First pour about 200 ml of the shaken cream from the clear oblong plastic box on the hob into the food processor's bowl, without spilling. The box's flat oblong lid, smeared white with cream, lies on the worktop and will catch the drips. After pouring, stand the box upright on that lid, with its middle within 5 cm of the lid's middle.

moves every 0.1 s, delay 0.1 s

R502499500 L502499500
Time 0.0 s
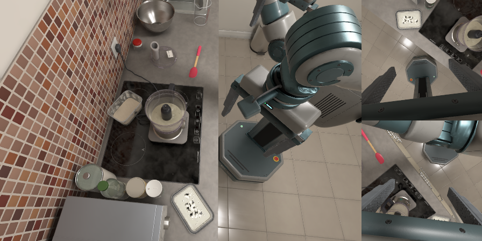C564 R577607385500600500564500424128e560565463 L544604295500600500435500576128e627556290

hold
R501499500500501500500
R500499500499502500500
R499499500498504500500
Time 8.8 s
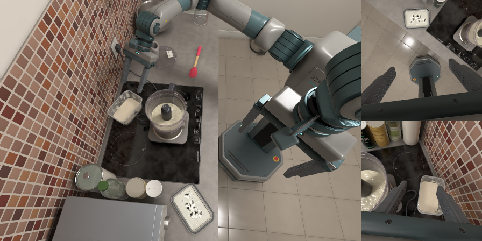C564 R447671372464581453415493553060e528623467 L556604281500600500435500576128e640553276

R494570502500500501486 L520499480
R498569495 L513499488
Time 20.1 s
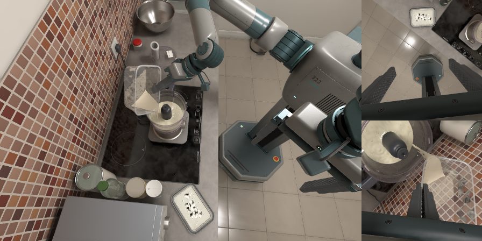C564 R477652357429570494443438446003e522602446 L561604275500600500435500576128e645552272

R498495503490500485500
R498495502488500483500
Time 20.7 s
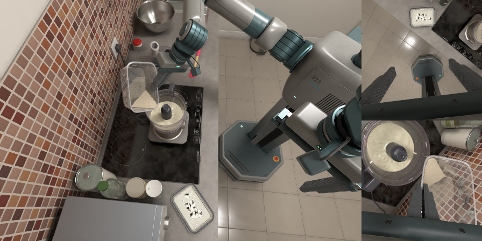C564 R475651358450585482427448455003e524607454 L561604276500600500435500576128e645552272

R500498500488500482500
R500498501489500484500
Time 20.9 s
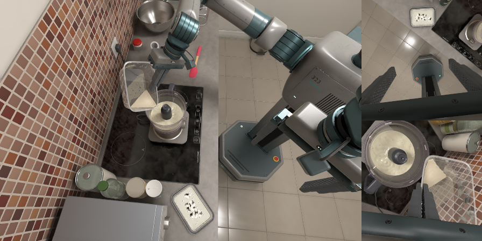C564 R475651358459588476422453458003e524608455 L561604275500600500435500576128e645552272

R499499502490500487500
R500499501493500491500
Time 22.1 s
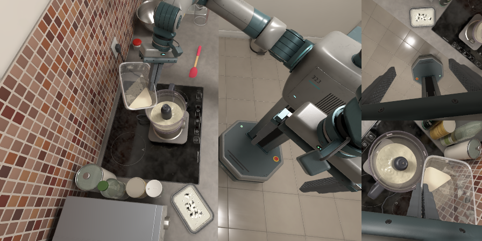C564 R474651359473590466416461463003e525611458 L561604276500600500435500576128e645551272

hold
hold
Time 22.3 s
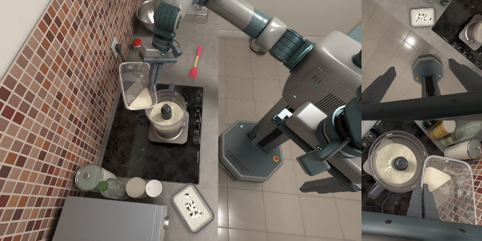C564 R474651359473590466416461463003e525611458 L561604276500600500435500576128e645551272

hold
hold
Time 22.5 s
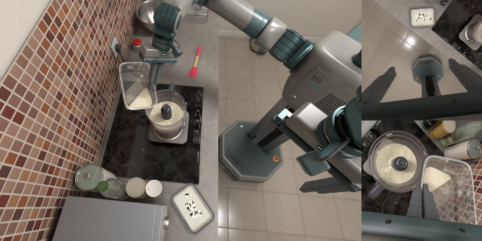C564 R474651359473590466416461463003e525611458 L561604276500600500435500576128e645551272

hold
hold
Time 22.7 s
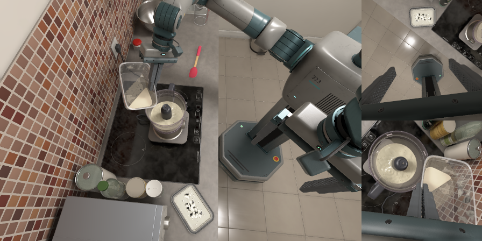C564 R474651359473590466416461463003e525611458 L561604276500600500435500576128e645551272

hold
hold
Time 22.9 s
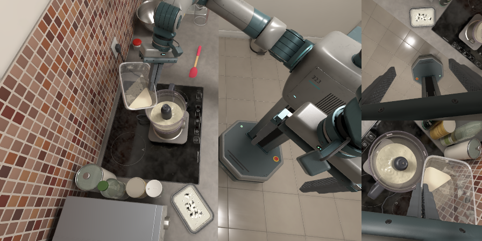C564 R474651359473590466416461463003e525611458 L561604276500600500435500576128e645551272

hold
R506496492500500500500
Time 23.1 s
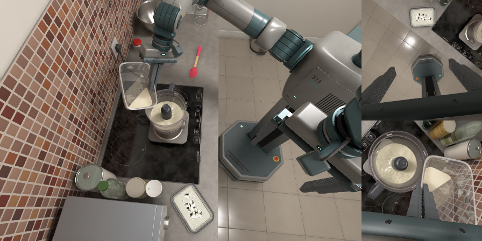C564 R474651359473590466416461463003e525611458 L561604276500600500435500576128e645551272

R512494482499500499500
R522491464497499496500e493484475
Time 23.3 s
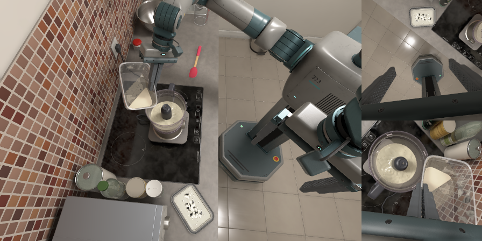C564 R475651358473590466416461463003e524610456 L561604276500600500435500576128e645551272

R530489449495498492500e491481467
R537489437493496488500e489481460
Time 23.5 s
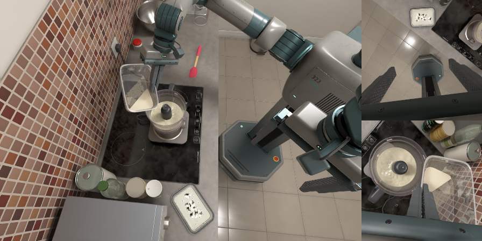C564 R477650353475590465415462463003e523607452 L561604276500600500435500576128e645552272

R541491431491495485500e487486456
R543496429490494483500e486493455
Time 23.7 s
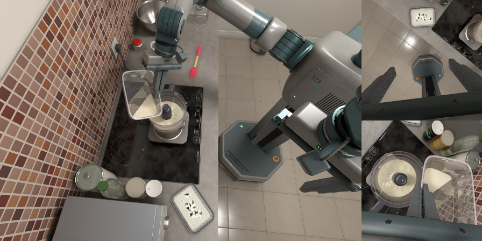C564 R483648343482590462413467463003e521604446 L561604275500600500435500576128e645552272

R544500429489493482500e486498455
R544505430490493481500e486503454
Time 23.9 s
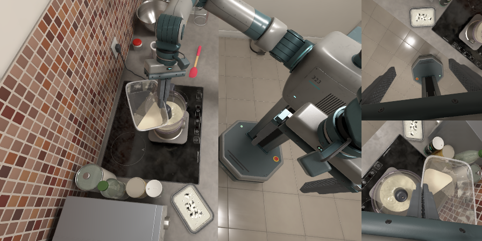C564 R489648332491590457412473462003e519603439 L561604275500600500435500576128e645552272

R544510431490493481500e486507453
R544515433491493482500
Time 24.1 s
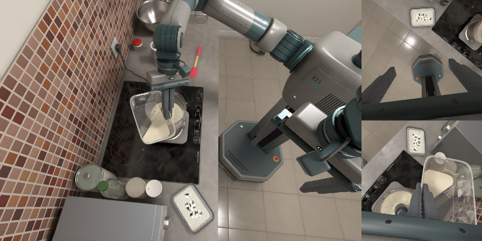C564 R495649321502588452411480459003e517604432 L561604276500600500435500576128e645552272

R543521434492493484500
R542527436494493488500
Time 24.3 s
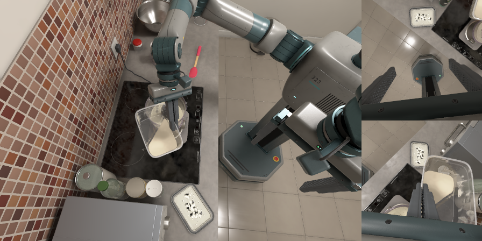C564 R501651310512585448411487457003e514605425 L561604276500600500435500576128e645552272

R539532439496493493500
R537537441497493497500e493514446
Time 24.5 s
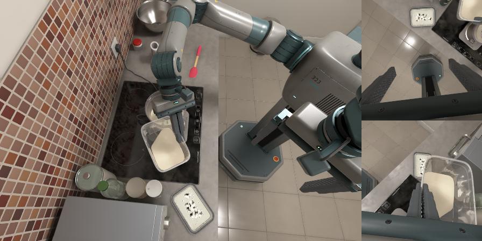C564 R507656300520582446412491454003e513608417 L561604275500600500435500576128e645552272

R536540444498494499500
R534544446499494500500
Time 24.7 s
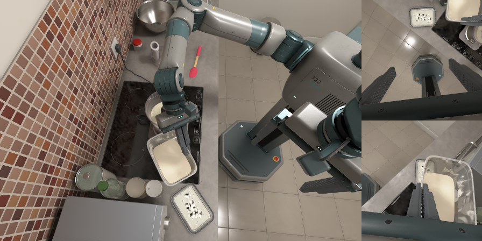C564 R512661291524581446413492450003e512610409 L561604275500600500435500576128e645552272

R533547448500494501500
R531550450500494501500
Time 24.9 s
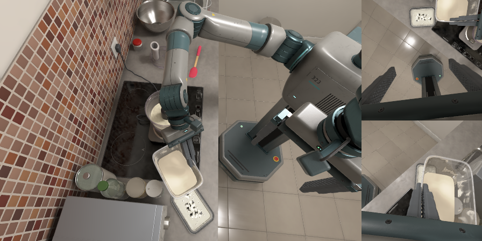C564 R517668283526581447415492448003e511612401 L561604275500600500435500576128e645551272

R530553452499495501500
R528556454e504527447
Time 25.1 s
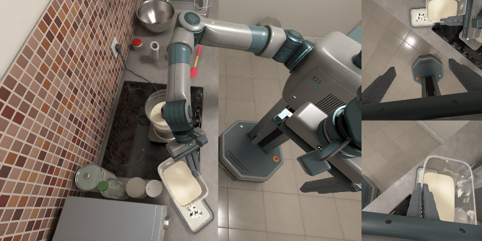C564 R521676275527581448417492445003e511616393 L561604275500600500435500576128e645552272

R527558457
R523560463
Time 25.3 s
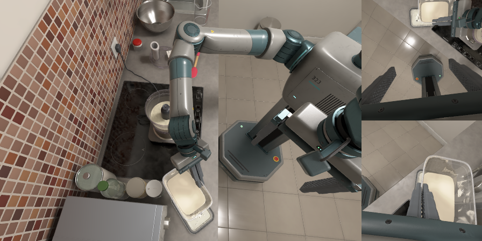C564 R525685267528581448418492443003e511620385 L561604275500600500435500576128e645551272

R520559469
R513551479
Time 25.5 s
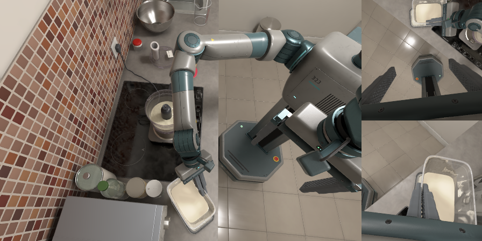C564 R529694261528581448418492443003e512625379 L561604275500600500435500576128e645551272

R508539488
R504523495
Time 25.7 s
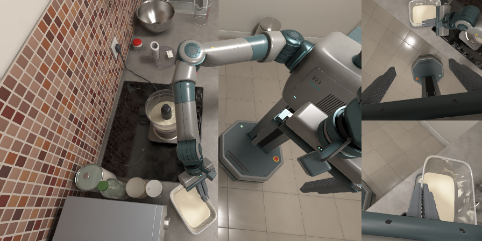C564 R531702258528581448418492443003e513629376 L561604275500600500435500576128e645551272

R503511499500500500500
R502503500
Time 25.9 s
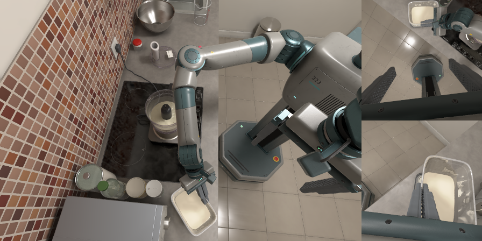C564 R531706257528581448418492443003e513630375 L561604275500600500435500576128e645551272

hold
hold
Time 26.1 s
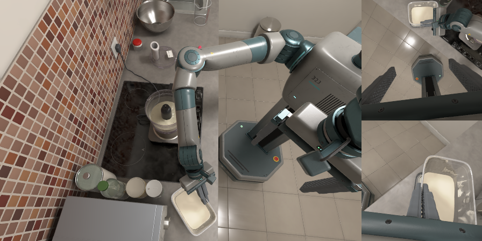C564 R531707257528581448418492443003e513631375 L561604276500600500435500576128e645551272

hold
hold
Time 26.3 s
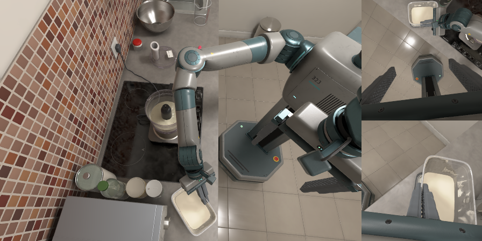C564 R531707257528581448418492443003e513631375 L561604275500600500435500576128e645551272

hold
hold
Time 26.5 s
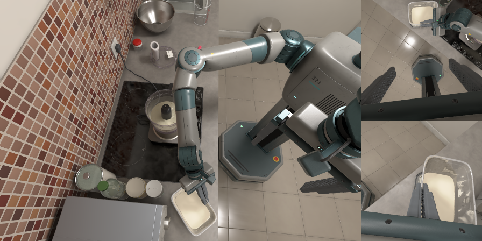C564 R531707257528581448418492443003e513631375 L561604275500600500435500576128e645551272

R501499501
hold
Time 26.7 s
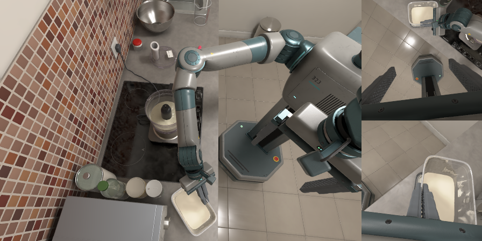C564 R531707257528581448418492443003e513631375 L561604275500600500435500576128e645551272

hold
hold
